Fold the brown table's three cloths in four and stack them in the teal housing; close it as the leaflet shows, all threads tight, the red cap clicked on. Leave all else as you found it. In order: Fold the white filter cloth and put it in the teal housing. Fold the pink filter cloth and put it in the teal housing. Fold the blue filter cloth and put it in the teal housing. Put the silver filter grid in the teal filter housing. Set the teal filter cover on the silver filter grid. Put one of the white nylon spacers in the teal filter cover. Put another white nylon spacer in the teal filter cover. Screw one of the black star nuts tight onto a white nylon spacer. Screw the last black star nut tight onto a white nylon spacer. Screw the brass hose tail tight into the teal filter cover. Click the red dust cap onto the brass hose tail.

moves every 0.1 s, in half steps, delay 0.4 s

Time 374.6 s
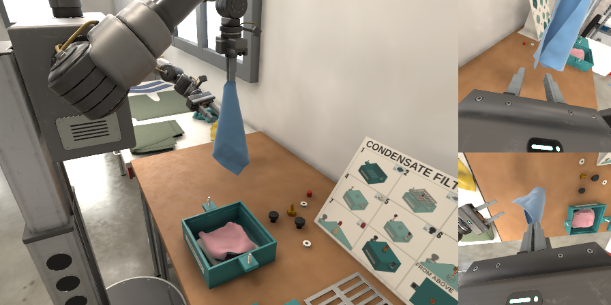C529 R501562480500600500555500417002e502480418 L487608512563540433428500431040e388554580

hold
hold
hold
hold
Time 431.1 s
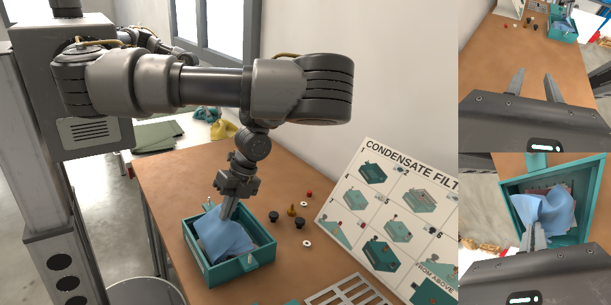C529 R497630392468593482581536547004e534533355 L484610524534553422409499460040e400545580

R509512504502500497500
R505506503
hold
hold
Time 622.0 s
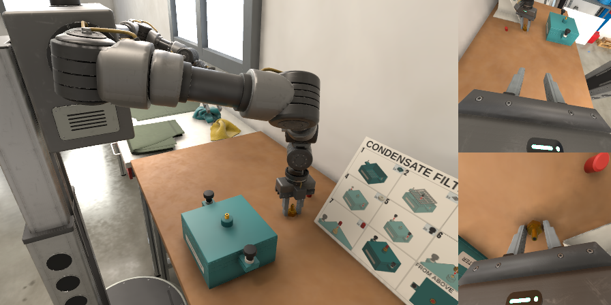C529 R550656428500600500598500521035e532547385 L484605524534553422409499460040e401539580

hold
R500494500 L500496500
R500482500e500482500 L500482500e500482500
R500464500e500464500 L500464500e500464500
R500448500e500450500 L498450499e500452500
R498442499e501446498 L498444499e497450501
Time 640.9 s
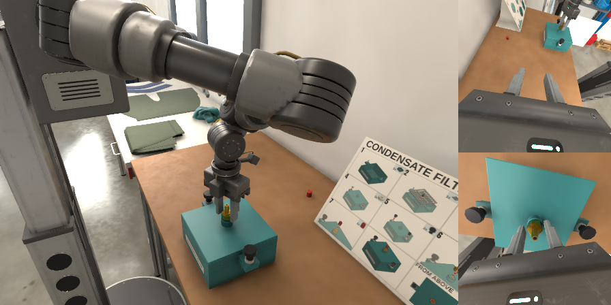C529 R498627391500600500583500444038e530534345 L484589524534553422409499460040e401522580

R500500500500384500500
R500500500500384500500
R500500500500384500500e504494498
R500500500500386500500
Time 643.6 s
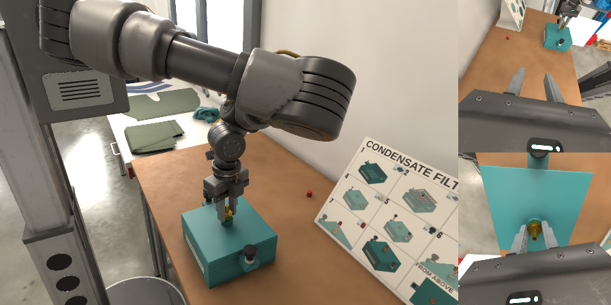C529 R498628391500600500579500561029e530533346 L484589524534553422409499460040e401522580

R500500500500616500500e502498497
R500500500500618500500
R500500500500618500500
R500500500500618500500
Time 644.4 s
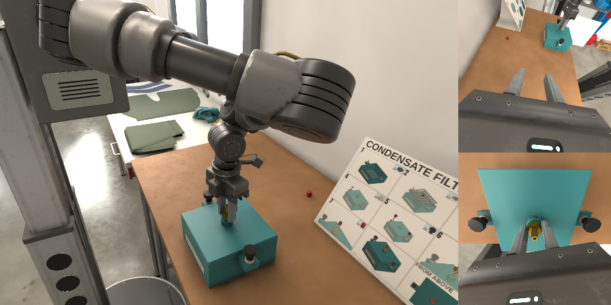C529 R498628391500600500548500413029e529534345 L484589524534553422408499460040e401522580

R500500500500616500500
R500500500500618500500e502498501
R500500500500616500500
R500500500500616500500
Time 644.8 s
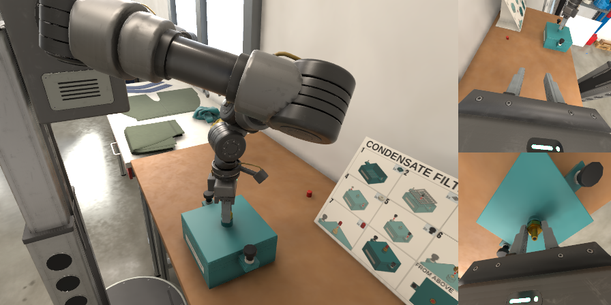C529 R498628391500600500481500402029e529534345 L484589524534553422409499460040e401522580

R500500500500616500500
R500500500500618500500e500500500
R500500500500618500500
R500500500500614500500
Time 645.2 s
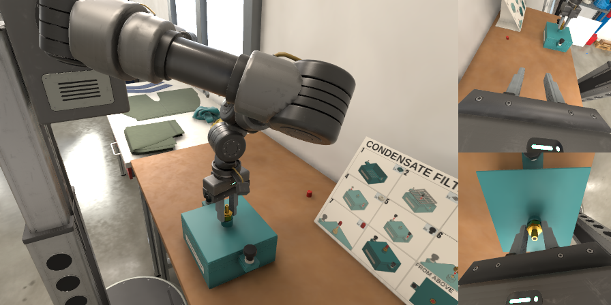C529 R498628391500600500416500446029e529534345 L484589524534553422409499460040e401522580

R500500500500596500500
R500500500500570500500
R500500500500538500500
hold
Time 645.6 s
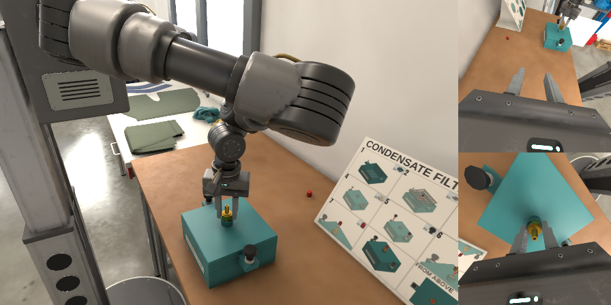C529 R498628391500600500405500532029e529535344 L484589524534553422409499460040e401522580

hold
R500498500500500500500
hold
hold
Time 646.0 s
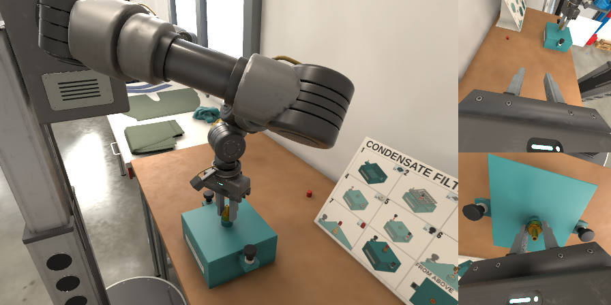C529 R498628391500600500421500561029e529536344 L484589524534553422409499460040e401522580

R500498500500500500510
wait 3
R500500500500488500500e502494504
R500500500500466500500
R500500500500438500500
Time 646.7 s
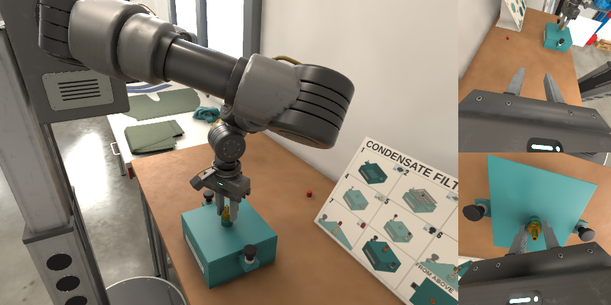C529 R498628391500600500421500561038e529535344 L484589524534553422408499460040e401522580

R498502499500410500500
R498500499500392500500
R498500499500386500500e503496502
R500500500500384500500
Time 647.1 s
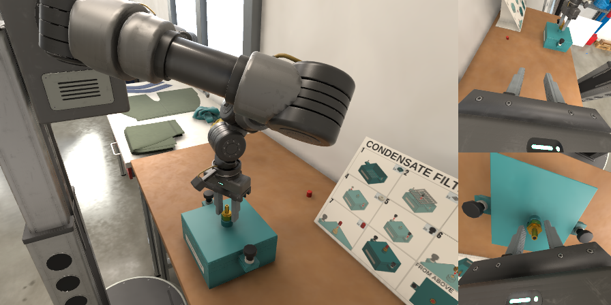C529 R498628392500600500415500553039e529535345 L484589524534553422409499460040e401522580

R500500500500382500500
R500500500500382500500
R501500498500382500500e502494501
R501500498500384500500
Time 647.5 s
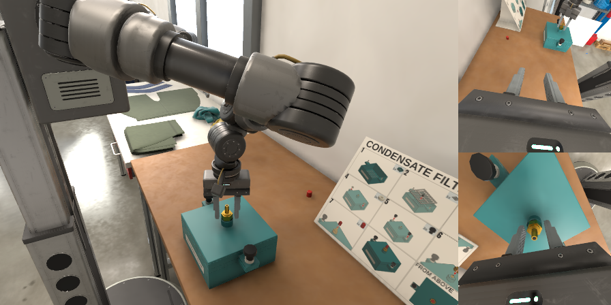C529 R498628391500600500401500488039e529535344 L484589524534553422408499460040e401522580

R500500500501384498500
R497500501500384500500
R500500500500384500500
R500500500500384500500e503494502
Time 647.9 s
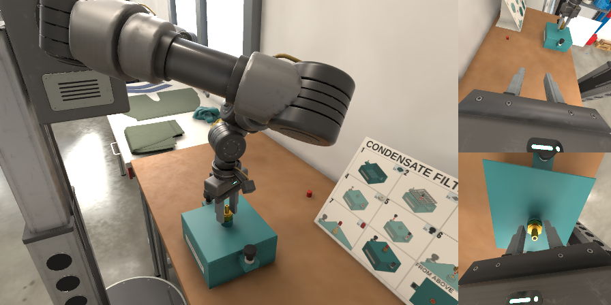C529 R498628391500600500441500419039e529534345 L484589524534553422409499460040e401522580

R500500500500384500500
R500498500500384500500
R500498500502384501500
R500500500502384501500
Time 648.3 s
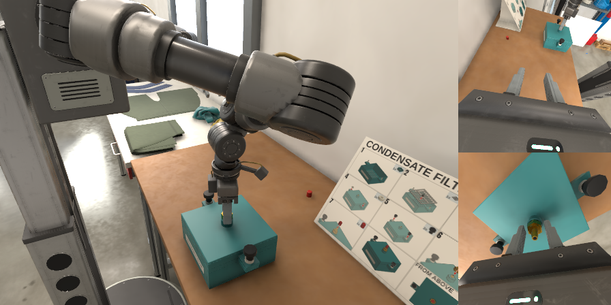C529 R498628392500600500527500404039e529534345 L484589524534553422409499460040e401522580

R500500500500382500500e502498501
R498500499501384498500
R500500500500384500500e503494502
R500500500500384500500
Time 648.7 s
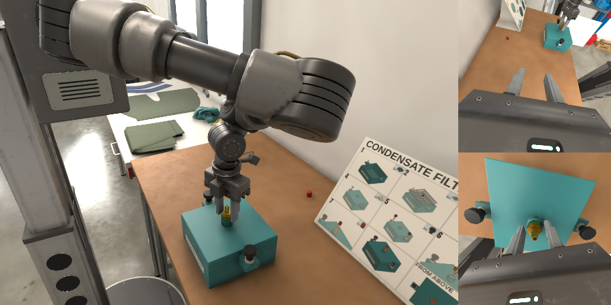C529 R498628392500600500583500444039e530534345 L484589524534553422409499460040e401522580

R500500500500382500500
R500500500500384500500
R501500498500384500500e502496501
R500500500500396500500
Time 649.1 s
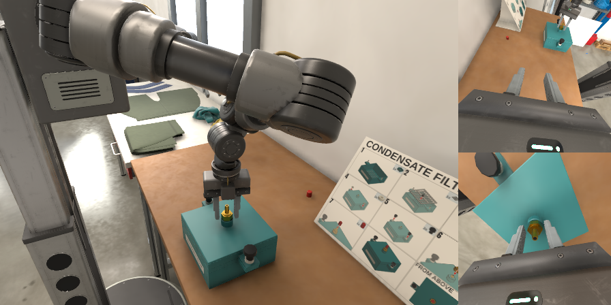C529 R498628391500600500598500521039e530534345 L484589524534553422409499460040e401522580

R500500500500418500500
R500500500500446500500
R500500500500474500500
hold
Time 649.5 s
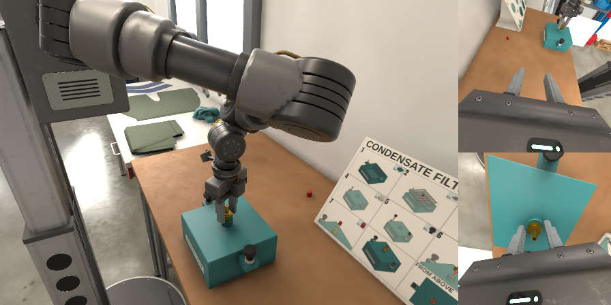C529 R498628391500600500552500585039e530533346 L484589524534553422409499460040e401522580

hold
R500500500500500500461
hold
hold
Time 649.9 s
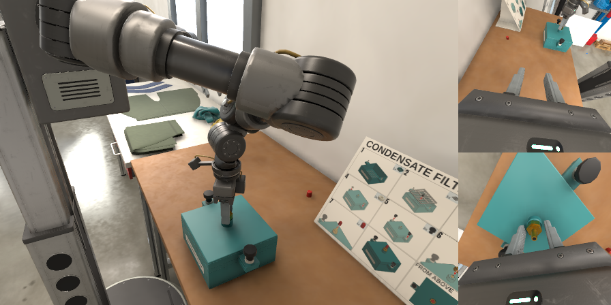C529 R498628392500600500513500599039e530533346 L484589524534553422408499460040e401522580

hold
R500498500
hold
hold
hold
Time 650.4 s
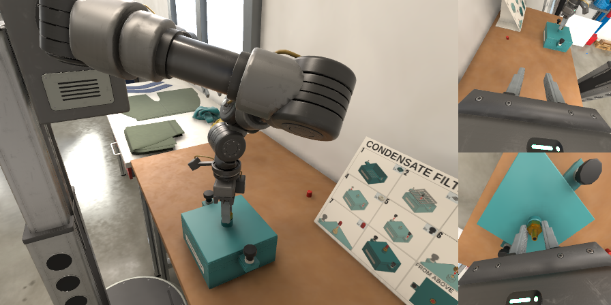C529 R498628391500600500513500599029e530533346 L484589524534553422409499460040e401522580

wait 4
R500496500500524500500
R500498500500550500500
R500498500500578500500e501496498
R500498500500600500500
R500498500500614500500
R500498500500618500500e501498498
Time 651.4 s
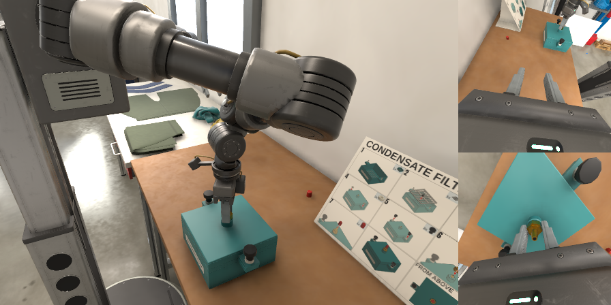C529 R498628391500600500518500598029e530533346 L484589524534553422409499460040e401522580

R500498500500618500500
R500498500500616500500
R500498500500616500500
R500498500500618500500e500498500
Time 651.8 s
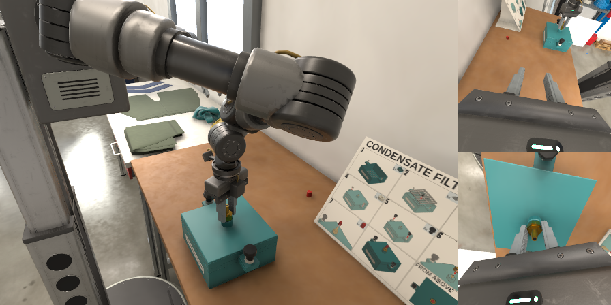C529 R498628391500600500573500569029e530533346 L484589524534553422409499460040e401522580

R500498500500616500500
R500498500500616500500
R500498500500618500500
R500498500500616500500e502498501
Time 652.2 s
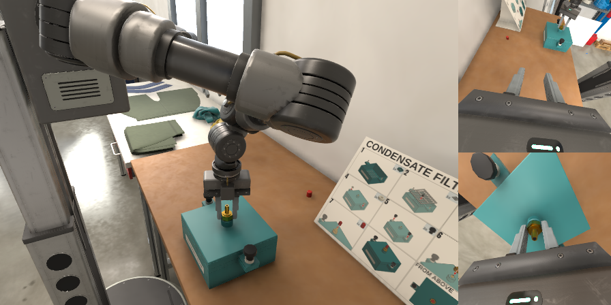C529 R498628391500600500600500495029e529534345 L484589524534553422409499460040e401522580

R500498500500616500500
R500498500500616500500
R500498500500618500500
R500498500500616500500e502496501
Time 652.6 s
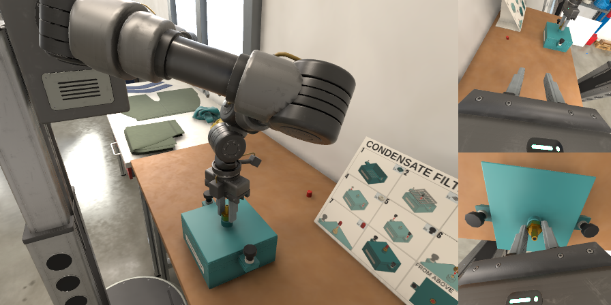C529 R498628391500600500565500424029e529534345 L484589524534553422409499460040e401522580

R500498500500616500500
R500498500500616500500
R500498500500616500500
R500498500500616500500
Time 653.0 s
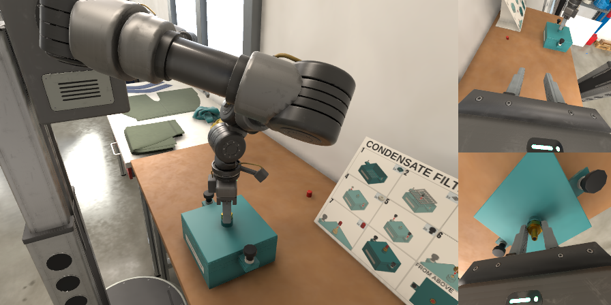C529 R498628391500600500491500400029e529535345 L484589524534553422408499460040e401522580

R500498500500618500500e502496501
R500496500500618500500
R500496500500618500500
R500496500500614500500
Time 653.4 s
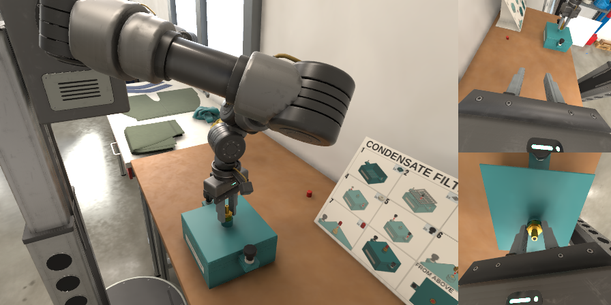C529 R498628391500600500422500437029e529535345 L484589524534553422409499460040e401522580

R500498500500594500500
R500498500500570500500
R500498500500540500500
Re503494502
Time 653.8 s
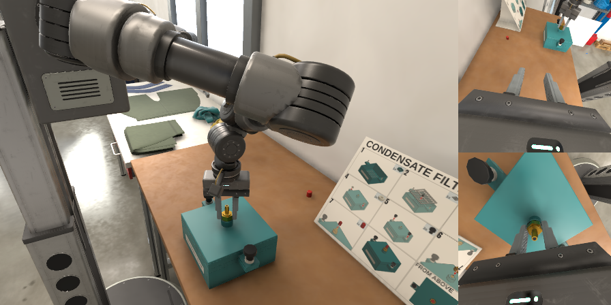C529 R498628391500600500401500514029e529535345 L484589524534553422409499460040e401522580

R500500500500492500500
R500500500500488500500
hold
hold
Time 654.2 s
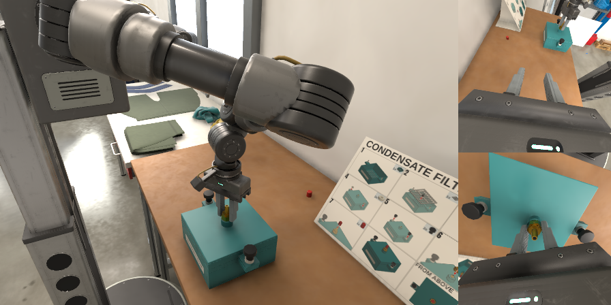C529 R498628392500600500420500560027e529536344 L484589524534553422409499460040e401522580

hold
R500500500500504500500
R500500500500512500500
R500500500500518500500
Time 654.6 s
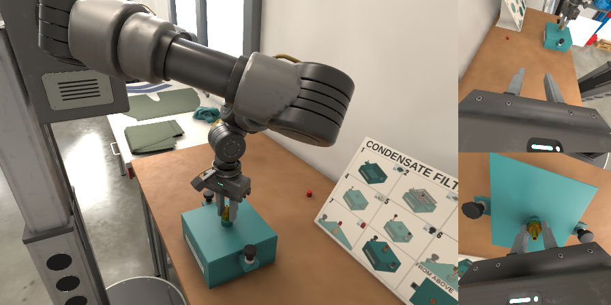C529 R498628392500600500418500557027e529535345 L484589524534553422408499460040e401522580

R500500500500518500500
R500500500500512500500
hold
hold
hold
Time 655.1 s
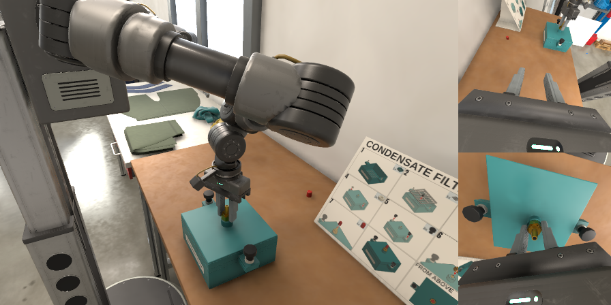C529 R498628392500600500422500563027e529535345 L484589524534553422409499460040e401522580

hold
hold
R500502500
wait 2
R500502500500510500500
R500502500500514500500
R500502500500518500500
R498502499500518500500
hold
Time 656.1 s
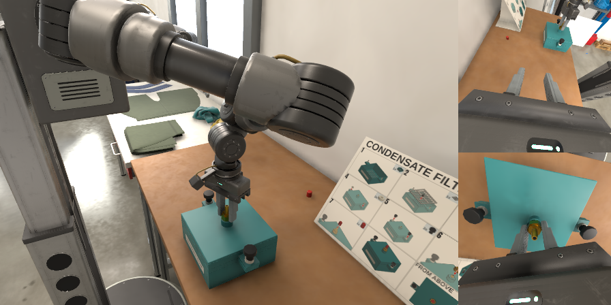C529 R498628392500600500424500565027e529535345 L484589524534553422409499460040e401522580

hold
hold
R498502499500504500514
hold
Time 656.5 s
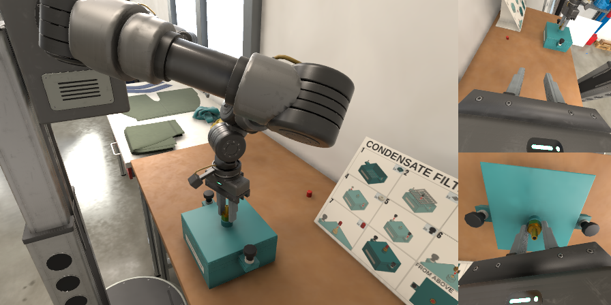C529 R498628392500600500429500571028e529535345 L484589524534553422409499460040e401522580

hold
R500500500500504500500
hold
hold
hold
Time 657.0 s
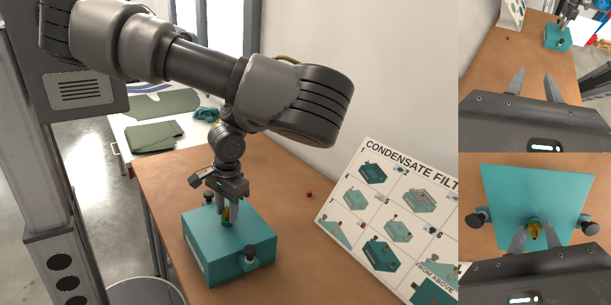C529 R498628392500600500430500572041e529535345 L484589524534553422409499460040e401522580

hold
R500480500
R500458500e512462508
R505440503500496500500e518438517
R507438507500488500500e518434517
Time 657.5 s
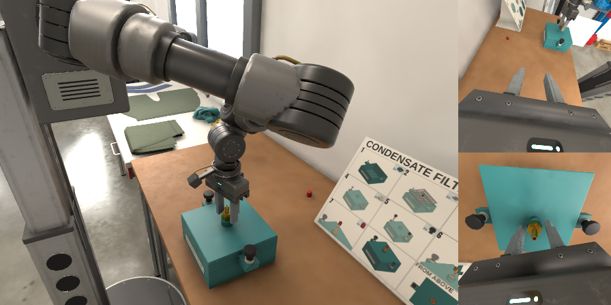C529 R498628392500600500431500573042e529536345 L484589524534553422408499460040e401522580

R514454512499476502500e511452512
R517476514499466502500
R522490517500462500500
R522494517500460500497
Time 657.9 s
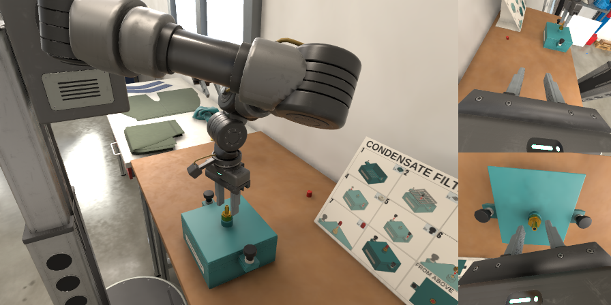C529 R499620392501600500430500571042e531529346 L484589524534553422409499460040e401522580

R523494520500458500500
R523494523500458500500
R522494522500460500500
R523496520500460500500
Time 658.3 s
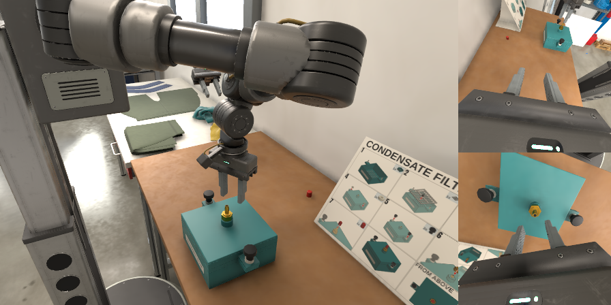C529 R502615395500600500415500553042e532522348 L484589524534553422409499460040e401522580

R524496518500460500500
R524494518500460500500
R523494520500460500500
R523494520501460498497
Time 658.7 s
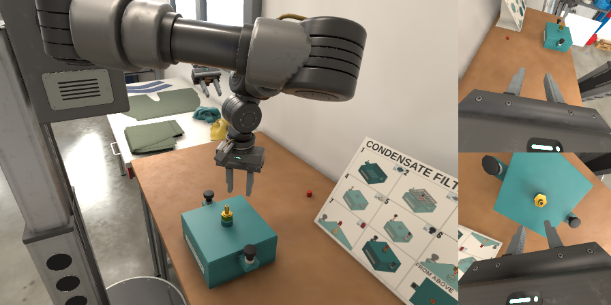C529 R507613399500600500404500527039e533521350 L484589524534553422409499460040e401522580

R523494520501460498500
R523494520500460500500e505484515
R523494520500460500500
R524494518500460500500
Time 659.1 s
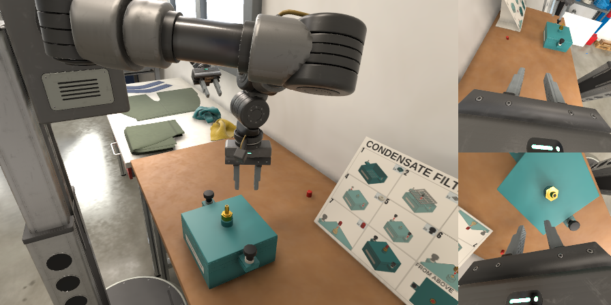C529 R512612404500600500400500495039e534519353 L484589524534553422409499460040e401522580

R523494520500460500500
R524494521500460500500
R523494520500460500500
R524494521500460500500
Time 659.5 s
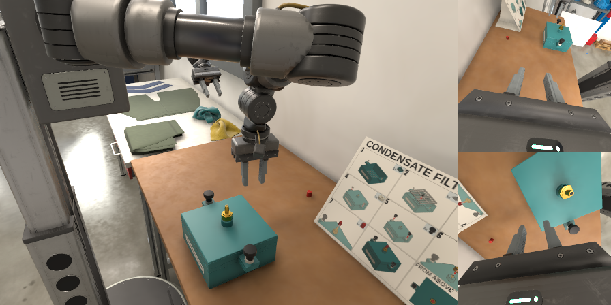C529 R516611407500600500404500471036e534517355 L484589524534553422409499460040e401522580

R524494521500460500500
R524494521501460498500
R524494521501460498500
R524494521500460500500
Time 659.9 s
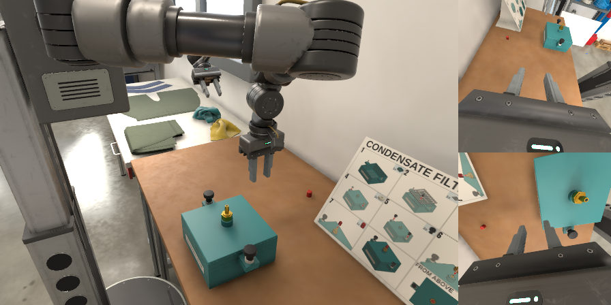C529 R521610411500600500416500446036e535516358 L484589524534553422409499460040e401522580

R526494522500460500500e502484523
R524494521500460500500
R524494521500460500500
R523494523502460501500
